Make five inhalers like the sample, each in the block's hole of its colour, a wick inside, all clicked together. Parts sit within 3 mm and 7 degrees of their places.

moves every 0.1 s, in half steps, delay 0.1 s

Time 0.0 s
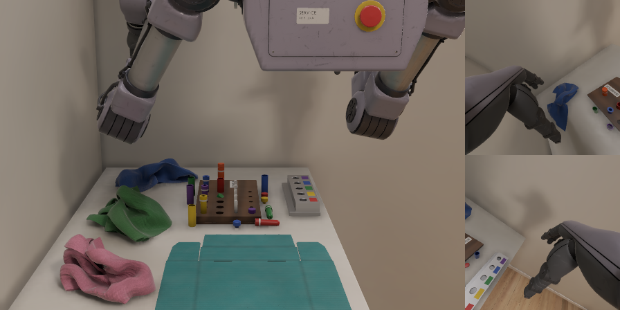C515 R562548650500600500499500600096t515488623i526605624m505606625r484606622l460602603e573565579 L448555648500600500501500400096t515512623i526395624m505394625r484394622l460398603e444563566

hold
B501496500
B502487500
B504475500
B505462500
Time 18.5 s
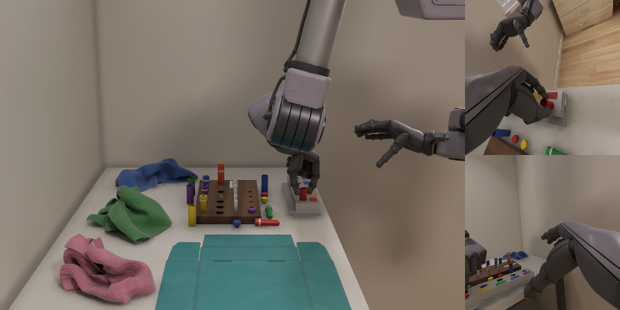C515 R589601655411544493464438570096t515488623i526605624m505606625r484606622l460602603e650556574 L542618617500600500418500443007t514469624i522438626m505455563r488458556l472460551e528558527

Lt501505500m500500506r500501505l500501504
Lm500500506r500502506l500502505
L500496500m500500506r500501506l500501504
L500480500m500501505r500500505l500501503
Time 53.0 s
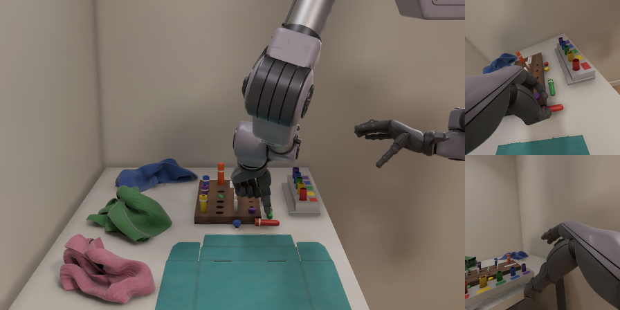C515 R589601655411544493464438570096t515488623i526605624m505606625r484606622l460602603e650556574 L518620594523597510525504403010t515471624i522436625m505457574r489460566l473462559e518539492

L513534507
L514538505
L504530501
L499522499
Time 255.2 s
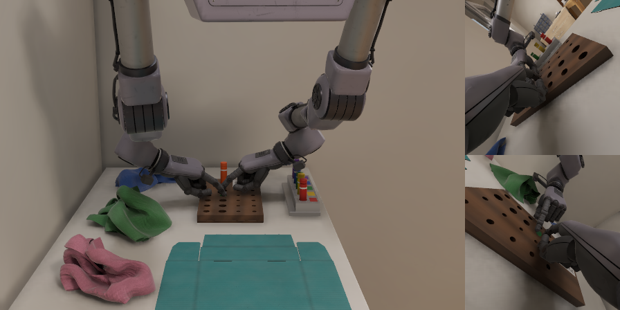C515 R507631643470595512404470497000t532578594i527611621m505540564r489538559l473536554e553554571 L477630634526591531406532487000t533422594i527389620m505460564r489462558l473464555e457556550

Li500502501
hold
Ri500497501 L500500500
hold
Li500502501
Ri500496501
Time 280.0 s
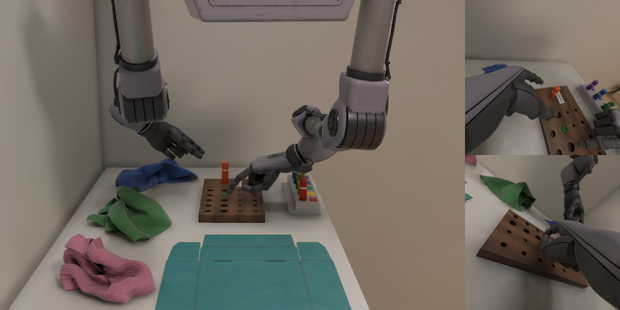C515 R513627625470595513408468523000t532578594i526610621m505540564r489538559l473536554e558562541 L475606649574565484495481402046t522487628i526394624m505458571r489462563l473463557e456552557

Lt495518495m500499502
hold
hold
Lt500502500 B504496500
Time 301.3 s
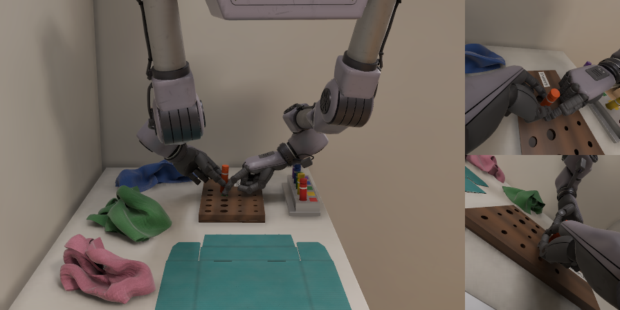C515 R509631637467594495406467491000t532578594i526610621m505540564r489538559l473536554e558558574 L492620639572567485495483402004t516467624i522440625m505455563r488457556l472460551e474560548

L500496500
R500496500 L502496499
R500494500 L502496499
L500494500t501488497
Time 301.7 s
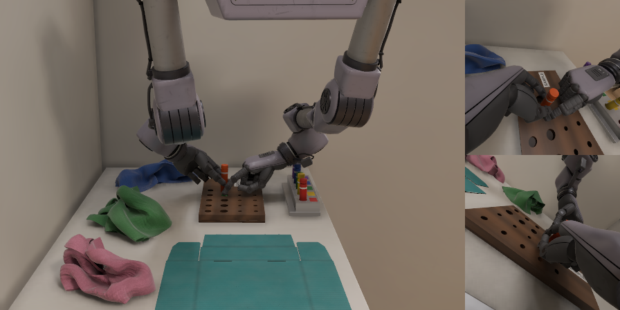C515 R509631637467594495406467491000t532578594i526610621m505540564r489538559l473536554e558558574 L492620639572567485495483402004t516467624i522440625m505455563r488457556l472460551e474560548

hold
R500498500
hold
R500500500
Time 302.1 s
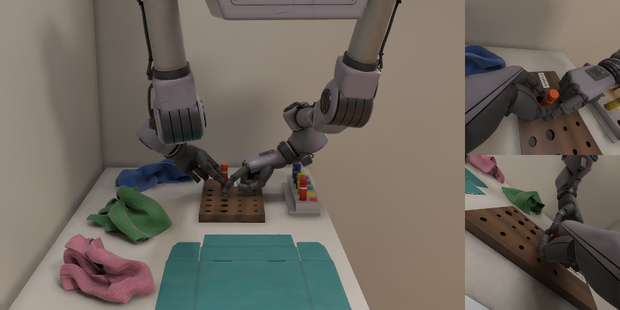C515 R509630637467594496406467491000t532578594i526610621m505540564r489538559l473536554e558558574 L492619639572567485495483402004t514466624i522440625m505455563r488457556l472460551e474560547

hold
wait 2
R502498496i500500501 L501500504
R506496491 L499500508
R512494486 L498500511
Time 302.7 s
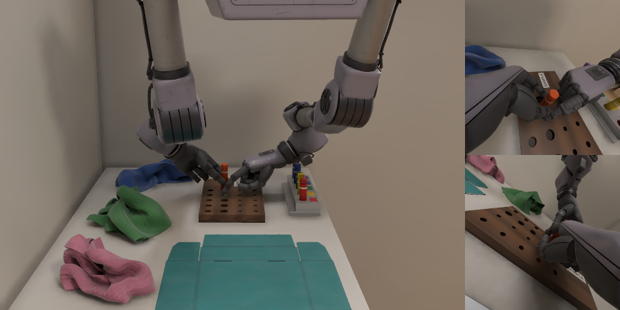C515 R509630637467594496406467491000t532578594i526610621m505540564r489538559l473536554e558558573 L492619639572567485495483402004t514466624i522440625m505455563r488457556l472460551e474560548

R515492487i500499500 L498500511t504489496
L499500508
R502498496
hold
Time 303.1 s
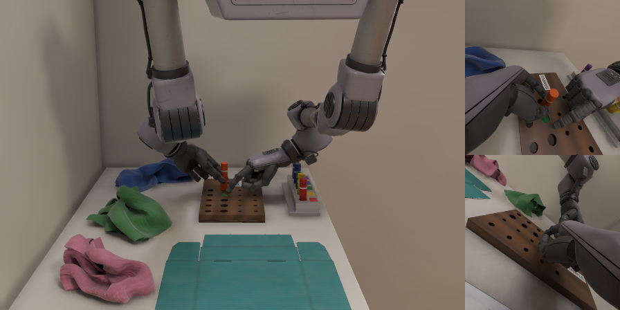C515 R511628635467594496406467491000t532578594i526610622m505540564r489538559l473536554e560559570 L492619642573567485495483402004t515467624i522440625m505455563r488457556l472460551e473560550

hold
hold
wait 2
R500500503 L501500502 B499500500
R500500507 L501500504 B498501500
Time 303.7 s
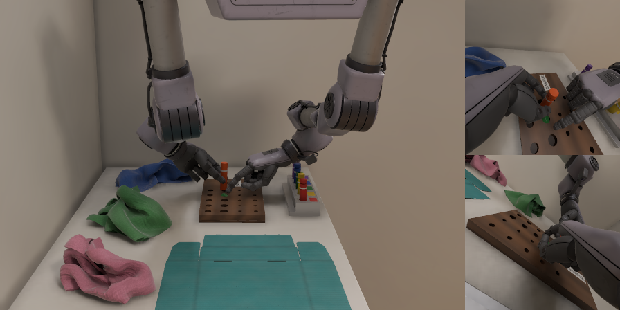C515 R511628634467594495406467491000t532578594i526610622m505540564r489538559l473536554e560559570 L491619642572567485495483402004t516467624i522440625m505455563r488457556l472460551e473560550

R503500510 L501498509 B496501500
R502500513 L501498514 B493502500
R502500516 L501500519 B491503500
R503500520 L503502520 B489503500
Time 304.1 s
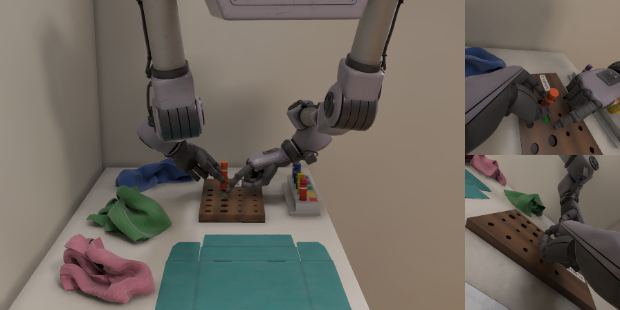C515 R511628635467594495406467491000t532578594i526610622m505540564r489538559l473536554e560559570 L492619642572567485495483402004t516467624i522440625m505455563r488457556l472460551e473559550

R500500527 L502500526t501489497 B488504500
R504500529 L504500529 B487504500
R502500530 L502498530 B485504500
R504500532 L502498530 B484504500
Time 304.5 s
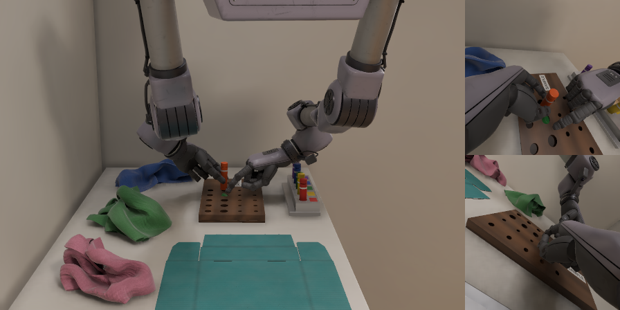C515 R511628635467594495406467491000t532578594i526610622m505540564r489538559l473536554e559557571 L491619642573567485495483402004t514467624i522440625m505455563r488457556l472460551e472558550

R505500531 L505500531 B484505500
R504500532 L504500532 B484505500
R502498533 L502500533 B485504501
R505500531 L504500529 B486504501
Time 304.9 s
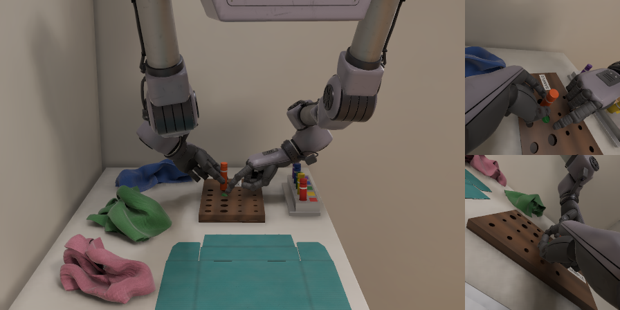C515 R511628634467594495406467491000t532578594i526610622m505540564r489538559l473536554e559554572 L491619642573567485495483402004t514467624i522440625m505455563r488457556l472460551e470556550

R504500526 L503500528 B487504500
R502500526 L502498526 B487504500
R501500522 L501500522 B488503500
R501500519 L503500518 B491503500
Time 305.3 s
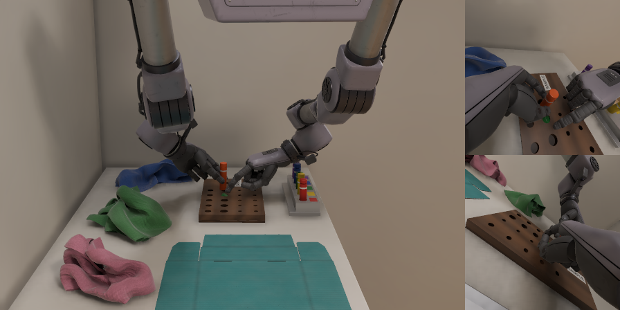C515 R511628634467594495406467491000t532578594i526610622m505540564r489538559l473536554e559550574 L491619641573567485495483402004t514467624i522440625m505455563r488457556l472460551e468553551

R501500514 L502500516 B493502500
R501498512 L501500512 B496501500
B498501500
R501500502 Lt503489497
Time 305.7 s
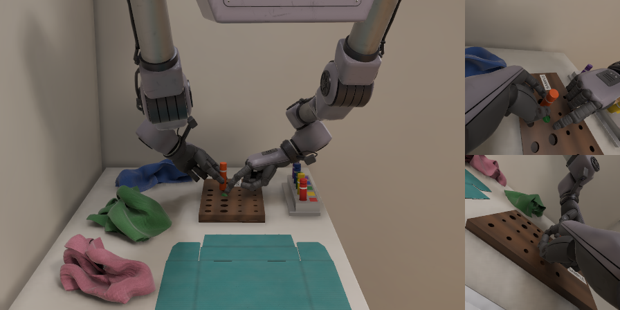C515 R511628634467594495406467491000t532578594i526610622m505540564r489538559l473536554e558548575 L491619641572567485495483402004t514467624i522440625m505455563r488457556l472460551e468551552

hold
hold
hold
hold
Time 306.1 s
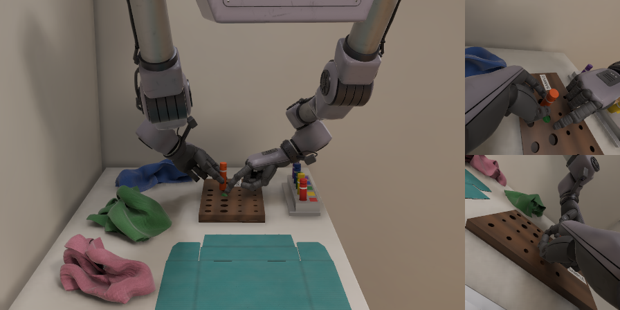C515 R511628634467594495406467490000t532578594i526610622m505540564r489538559l473536554e558547576 L491619641572567485495483402004t515467624i522440625m505455563r488457556l472460551e467551552

R500500500502502499500
R499500498509508499500 L503500500500502500500
R495500494516514498500 L504502499500504500500
R493502490523520498500 L506502498499506498500
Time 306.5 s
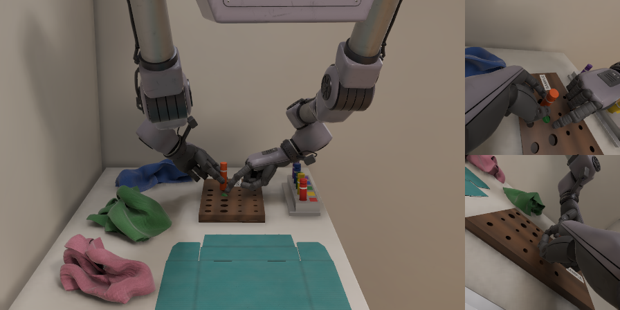C515 R511628635468595500406468493000t532578594i526610622m505540564r489538559l473536554e558549573 L491619642572567484494483402004t515467624i522440625m505455563r488457556l472460551e467551552

R493502490526524498500 L506502498499508498500
R493504490526524498500 L504504499498508501500
R493504490526522498500 L506504501500508500500
R493504493523518498500 L506504501
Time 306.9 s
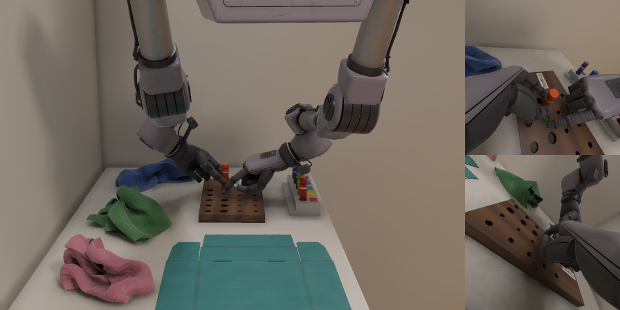C515 R509629633471593522405470502000t532578594i526610622m505540564r489538559l473536554e557557555 L493620641572567480489482402004t515467624i522440625m505455563r488457556l472460551e467549555

R496506495516514498500 L503504500500504500500
R497506500509508499500
L501502502
hold
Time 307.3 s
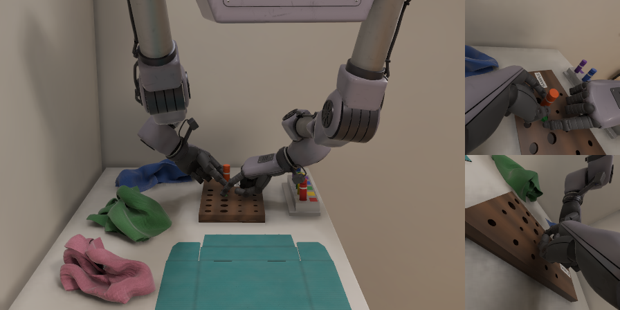C515 R508629633475591533405471507000t532578594i526610622m505540564r489538559l473536554e555559546 L493620641571567478486483402004t515467624i522440625m505455563r488457556l472460551e466548557

hold
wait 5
R500502500 L500502500
R500504500 L500504497
R501504502
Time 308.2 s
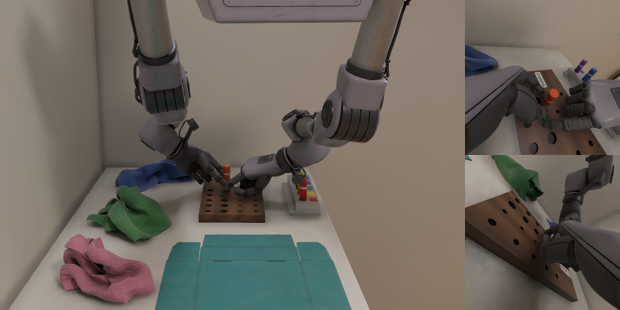C515 R508630633475591533405471507000t532578594i526610622m505540564r489538559l473536554e555559546 L493621641571567478486482402004t515467624i522440625m505455563r488457556l472460551e466547557

R501502504 L499500496
hold
L500500497497500500500
R501500502 L499500498494500499500
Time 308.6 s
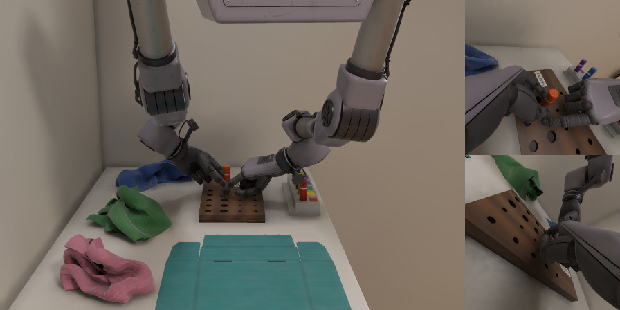C515 R508630634474591533405470507000t532578594i526610621m505540564r489538559l473536554e555559547 L493621640571567478486482402004t515467624i522440625m505455563r488457556l472460551e466548556

L499500498493500500500
L499500498491500501500
R500502503 L502500499491500501500
hold
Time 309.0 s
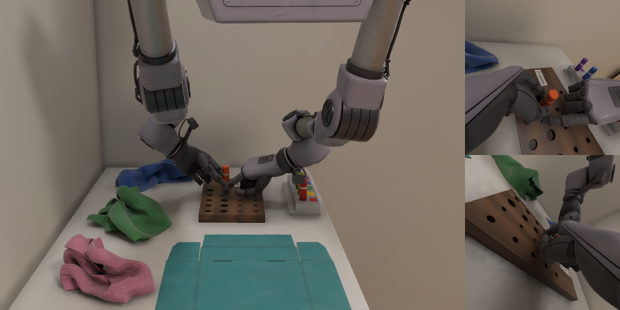C515 R509630634474591533405470507000t532578594i526610621m505540564r489538559l473536554e556559547 L493621640571566475487477404004t515467624i522440625m505455563r488457556l472460551e466547558

Ri500499500
L499502498498500501500
hold
hold
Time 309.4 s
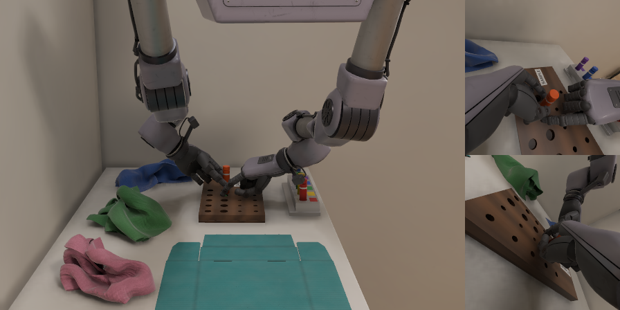C515 R509630634474591533405470507000t532578594i527611621m505540564r489538559l473536554e556559548 L493621640571565473487475404004t515467624i522440625m505455563r488457556l472460551e466547559

hold
hold
Ri500498501
L502500499497500500500
hold
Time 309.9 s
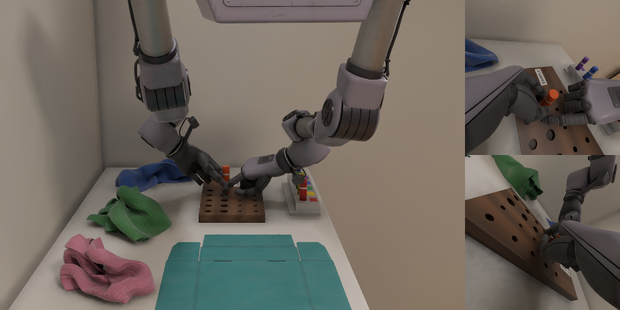C515 R509630634474591533405470507000t532578594i527611621m505540564r489538559l473536554e556559548 L493621640571565473487475404004t515467624i522440625m505455563r488457556l472460551e466546559

hold
Ri500498501
R501500502i500497501
hold
hold
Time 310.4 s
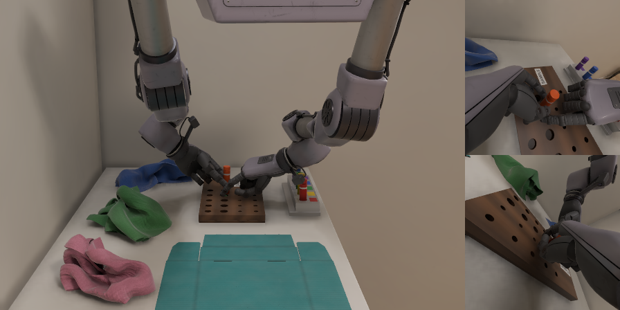C515 R509630634474591533405470507000t532578594i527611621m505540564r489538559l473536554e556559548 L493621640571565473487474404004t514467624i522440625m505455563r488457556l472460551e466546559

R500498500 Lt504488497
L499500498
L499498498
hold
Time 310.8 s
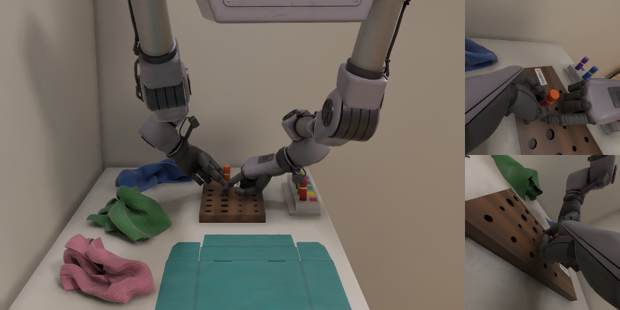C515 R509630634474591533405470507000t532578594i526610621m505540564r489538559l473536554e556559547 L493621640571565473487474404004t515466624i522440625m505455563r488457556l472460551e466546559

R500498500
hold
Ri500499500
hold
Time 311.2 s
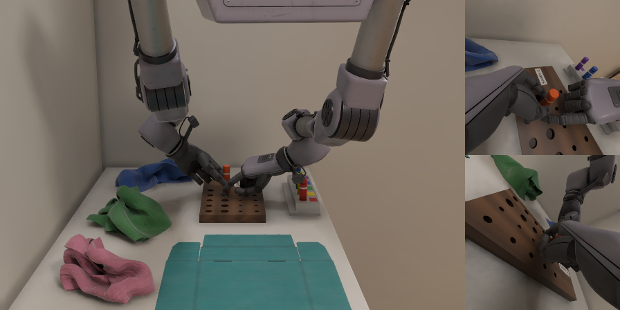C515 R509630634474591533405471507000t532578594i526609622m505540564r489538559l473536554e555559547 L493621640571565473487474404004t515466624i522440625m505455563r488457556l472460551e466546559

hold
hold
hold
hold
L500498500
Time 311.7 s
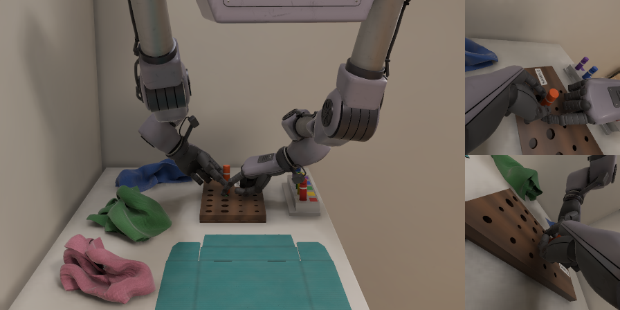C515 R509630634475591533405471507000t532578594i526609621m505540564r489538559l473536554e555559547 L493621640571565473487474404004t516466624i522440625m505455563r488457556l472460551e466546559

R501498502
L500498500t502489496
R501496502i500501500 L500496500
hold
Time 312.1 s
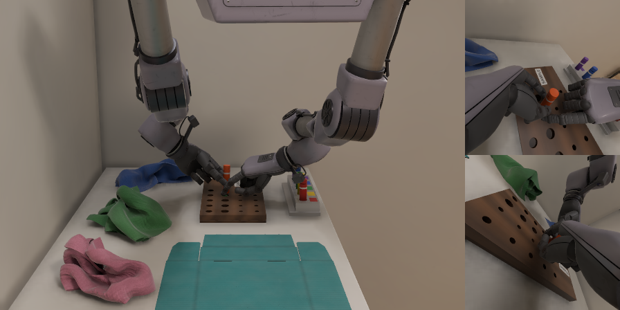C515 R509629634475591533405471507000t532578594i526609621m505540564r489538559l473536554e556559547 L493620640571565473487474404004t516466624i522440625m505455563r488457556l472460551e466547558

Ri500501500
hold
hold
hold
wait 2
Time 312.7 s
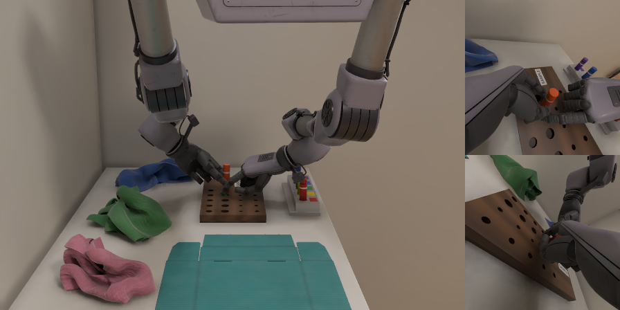C515 R509629634475591533405471507000t532578594i526610621m505540564r489538559l473536554e555559547 L493620639571565473487474404004t515466624i522440625m505455563r488457556l472460551e467547558

hold
R499496496 L501496504503500500500
R501494492 L502494506507500500500
R505492486 L501494509512500499500
R508492484 L500498507513500498500
R505494486
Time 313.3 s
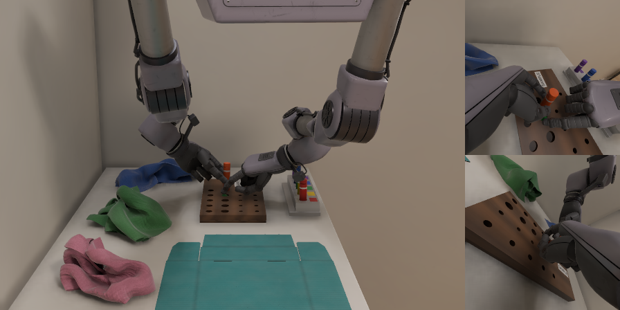C515 R509628633475591533405471507000t532578594i526610621m505540564r489538559l473536554e556559545 L493619641571566475487478403004t515466624i522440625m505455563r488457556l472460551e467547557

hold
hold
hold
hold
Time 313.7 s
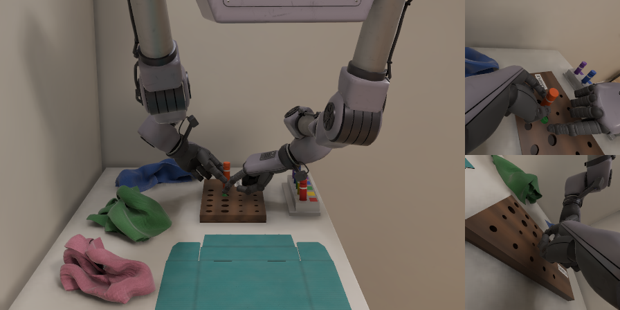C515 R510627631475591533405471507000t532578594i526610621m505540564r489538559l473536554e556560543 L493619642571566478487482403004t515466624i522440625m505455563r488457556l472460551e466548557

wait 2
L501492502
R501498502498500501500 L497484500500498500500
R502492506491502501500 L476482500500488500500
R504484509482504503500 L450486502500478500500
R503480510475506503500 L428492503502468499500
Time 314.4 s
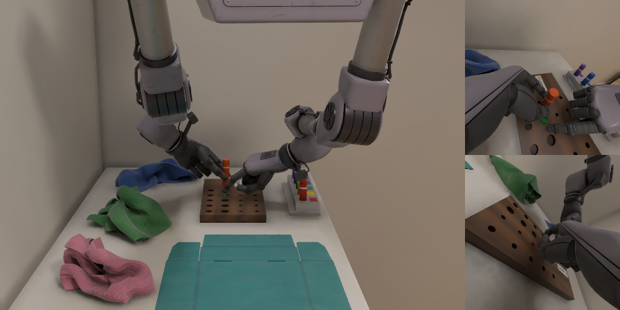C515 R510627632474591531405470508000t532578594i526610621m505540564r489538559l473536554e556560544 L492616642572566480490482402004t515466624i522440625m505455563r488457556l472460551e467549554

R504480512472508503500 L419500504502464499500t501489497
R503484510470508502500 L418508503502462499500
R501482512468510504500 L416508504502462499500
R501482514467510502500 L418510503502462499500
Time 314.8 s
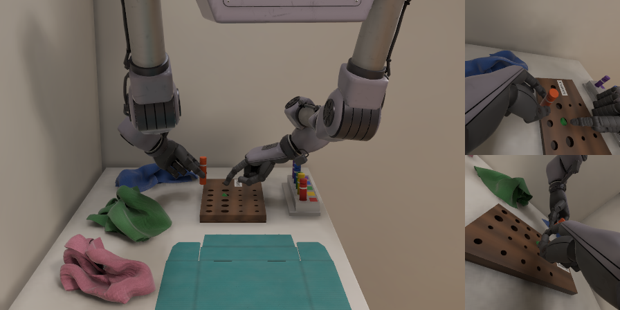C515 R511623633473595515406471519000t532578594i526610621m505540564r489538559l473536554e556558549 L476616643575566499514483402004t514466624i522440625m505455563r488457556l472460551e462554546

R501482514466510500500 L420514502500462500500
R501482514464512499500 L422518502500464500500
R502484513464512499500 L429520505502466499500
R501484512466512497500 L441522504502472499500
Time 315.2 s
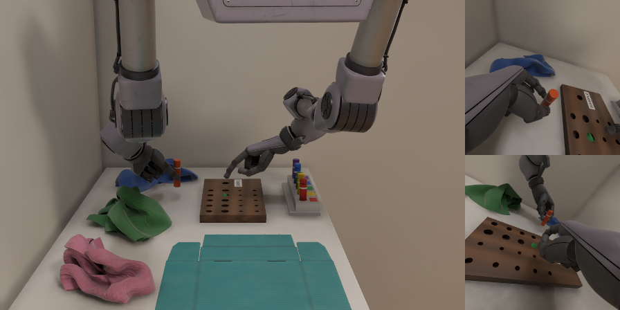C515 R511619635473596493408477533000t532578594i526610621m505540564r489538559l473536554e556556557 L459619645573566519538483409004t514466624i522440625m505455563r488457556l472460551e456556540

R502484513469512498500 L460522502500480500500
R502484513470514497500 L478522501500488500500
R504484512472512496500 L493520500
R501484509474512494500 L500516500
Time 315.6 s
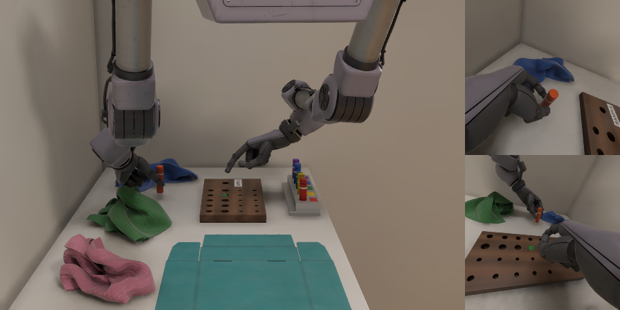C515 R511616637473593474412487545000t532578594i526610621m505540564r489538559l473536554e556553565 L450623645570565530552483416004t514466624i522440625m505455563r488457556l472460551e453556539

R500486510478510496500 L500510500
R499492506486506498500 L500508500
hold
hold
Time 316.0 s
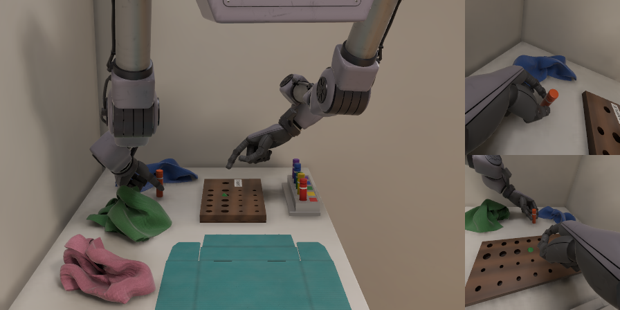C515 R511613638473588461415497553000t532578594i526610621m505540564r489538559l473536554e555550570 L450626645570565530552483416004t514466624i522440625m505455563r488457556l472460551e453556541

Lt504489497
hold
hold
hold
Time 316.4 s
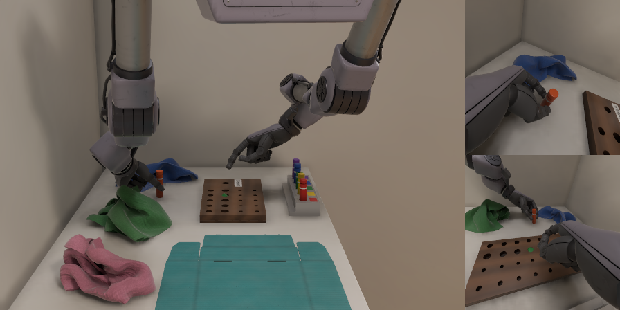C515 R511613638473588461415498553000t532578594i526610621m505540564r489538559l473536554e555550570 L450626645570565530552483416004t515466624i522440625m505455563r488457556l472460551e453556541

L500502500
Lt501491498i499508498
Lt501497499i500503499
Lt500501500i500499500
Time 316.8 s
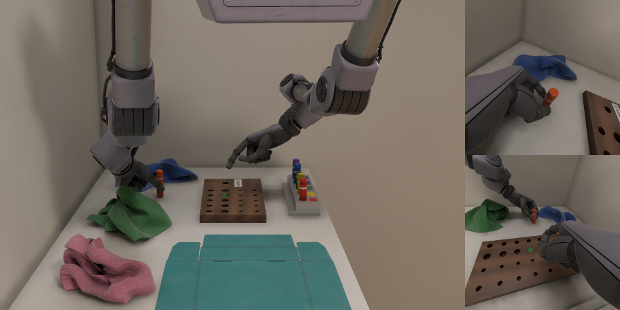C515 R511613638473588461415498553000t532578594i526610621m505540564r489538559l473536554e555550570 L450626645570565530552483416004t515467624i522440625m505455563r488457556l472460551e453556541

hold
Lt500501500
Lt500501500i500499500
Lt500503500i500497500
Lt500507500i501493500m500501503r500501503l500501502
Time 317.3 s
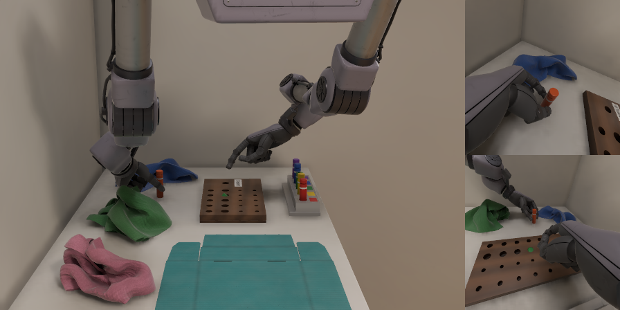C515 R511613638473588461415498553000t532578594i526610621m505540564r489538559l473536554e555550570 L450626645570565530552483416007t515469624i522438626m505455563r488457556l472460551e453556541

Lt500508500i501493500m500501506r500503506l501502505
Lm500500506r500503507l501503506
Lm500500506r500501506l500501505
Li500499500m500500505r500500504l500500504
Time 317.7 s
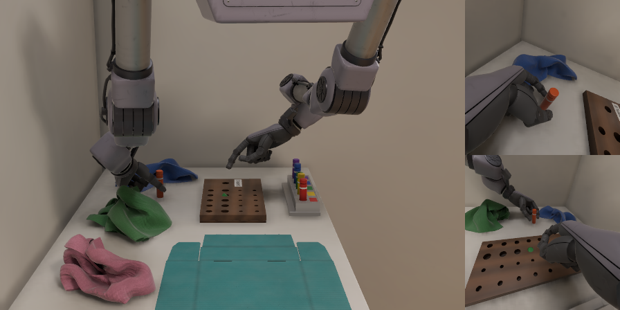C515 R511613638473588461415498553000t532578594i526610621m505540564r489538559l473536554e555550570 L450626645570565530552483416018t515476624i522430626m505456568r489460561l473462555e453556541

L500498500t500501500m500500504
L493490497t500502500i500499500r500500502
L488482494i500499500m500500501
R500500500 L489484495t500501500
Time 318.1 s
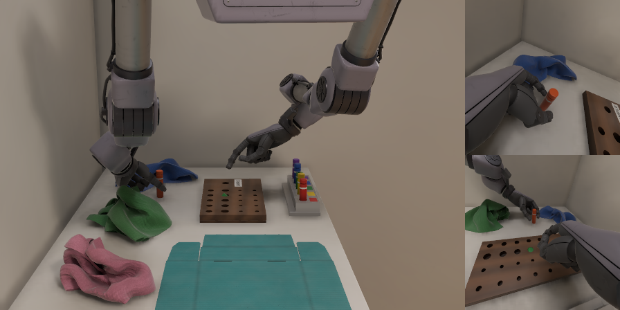C515 R511613638473588461415498553000t532578594i526610621m505540564r489538559l473536554e555550570 L449625645570565530552483416020t515478624i523429626m505456573r489460565l473462559e453556540

hold
hold
L500500500
L499496498
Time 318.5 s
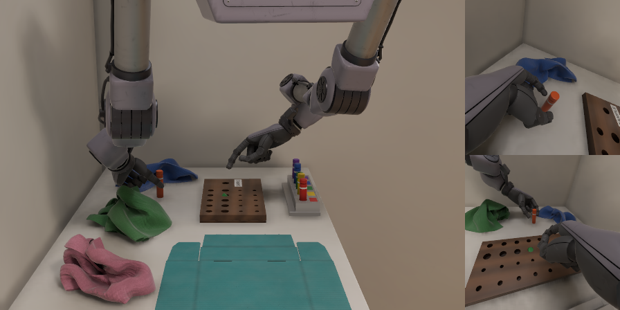C515 R512613638473588461415498553000t532578594i526610621m505540564r489538559l473536554e555550570 L448623645570565530552483416021t515479624i523429626m505456574r489460566l473462559e452556539

L489474495
L479450491
L471430487
L474428484500504503500
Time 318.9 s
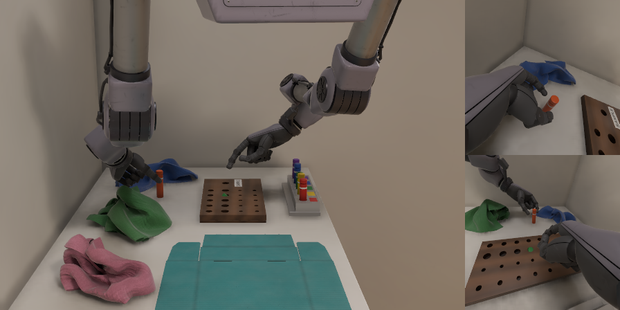C515 R512613638473588461415498553000t532578594i526610621m505540564r489538559l473536554e555550570 L446618644569565530552483416021t515479624i523429626m505456574r489460566l473462559e452557536

L491448474501518512500
L513474463502534520500
L529494452506546525500
L533498446508552529500
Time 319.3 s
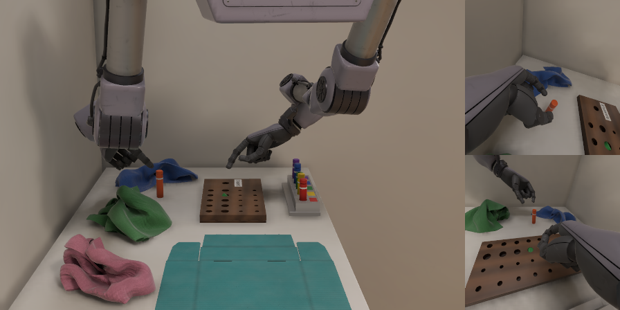C515 R511613638473588461415497553000t532578594i526610621m505540564r489538559l473536554e555550570 L444608638567570523544488411021t515479624i523429626m505456574r489460566l473462559e449559529

L530500443511556532500
L531500440514560532500
L530502436516564533500
L529504432520568530500
